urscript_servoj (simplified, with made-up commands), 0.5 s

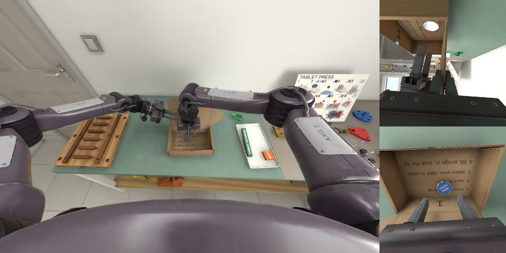R joints 82 11 -99 80 -74 -15 153, 512 8 106, 17 1 -99, -9 100 0, 62. L joints 81 45 -108 79 -18 45 51, 563 79 173, 2 -88 -47, 100 -1 6, 8. Torso joints 812. Base. Head 0 54. Camera 129 1 693, 58 0 -81, 0 -100 0
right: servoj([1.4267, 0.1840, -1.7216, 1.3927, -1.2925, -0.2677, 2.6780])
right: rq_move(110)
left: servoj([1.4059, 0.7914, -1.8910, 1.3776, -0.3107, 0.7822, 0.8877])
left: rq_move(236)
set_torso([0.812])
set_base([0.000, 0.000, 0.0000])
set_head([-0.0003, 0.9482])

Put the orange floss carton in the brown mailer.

right: servoj([1.4790, 0.4516, -1.7511, 1.6360, -1.2396, -0.2230, 2.3867])
right: rq_move(104)
left: servoj([1.4042, 0.7908, -1.8953, 1.3743, -0.3119, 0.7791, 0.8844])
left: rq_move(254)
set_torso([0.813])
